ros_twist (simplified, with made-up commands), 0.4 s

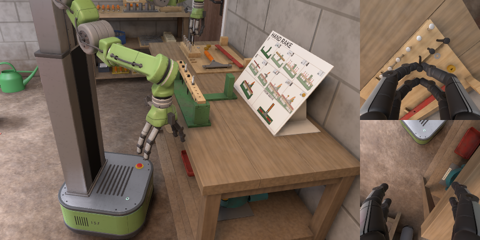R 368 -395 835, 0 0 -100, 67 74 0, 126, tips 18 -74 147, 18 74 147, -18 74 147, -18 -74 147. L 399 601 916, 0 0 -100, 44 90 0, 2, tips 19 8 147, 18 -10 147, -18 -6 146, -18 6 146. Base. Camera 495 -1123 1399, -8 84 -54, 99 12 4

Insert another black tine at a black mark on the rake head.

right_twist: {linear: {x: 0.000, y: 0.000, z: 0.000}, angular: {x: 0.00, y: 0.00, z: 0.00}}
right_gripper: {position: 0.126}
right_thumb: {thumb_x: 0.000, thumb_y: 0.000, thumb_z: 0.000}
right_index: {index_x: 0.000, index_y: 0.000, index_z: 0.000}
right_middle: {middle_x: 0.000, middle_y: 0.000, middle_z: 0.000}
right_ring: {ring_x: 0.000, ring_y: 0.000, ring_z: 0.000}
left_twist: {linear: {x: 0.017, y: -0.103, z: 0.136}, angular: {x: 0.00, y: 0.00, z: -0.17}}
left_gripper: {position: 0.000}
left_thumb: {thumb_x: 0.000, thumb_y: 0.000, thumb_z: 0.000}
left_index: {index_x: 0.000, index_y: 0.000, index_z: 0.000}
left_middle: {middle_x: 0.000, middle_y: 0.000, middle_z: 0.000}
left_ring: {ring_x: 0.000, ring_y: 0.000, ring_z: 0.000}
cmd_vel: {linear: {x: 0.000, y: 0.000}, angular: {z: 0.000}}
